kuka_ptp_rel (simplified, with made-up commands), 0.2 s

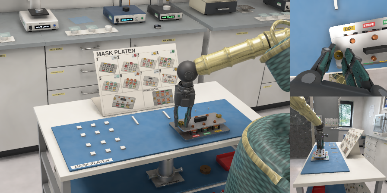R joints 124 32 55 111 -68 -66 -85, 682 -82 70, 1 1 -100, -49 -87 -1, 30. Torso joints 574. Camera -551 823 963, 77 -45 -46, -48 -88 6

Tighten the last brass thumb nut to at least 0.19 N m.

PTP_REL {A1 -0.16, A2 0.21, A3 0.13, A4 -0.08, A5 0.10, A6 -0.07, A7 -1.85}
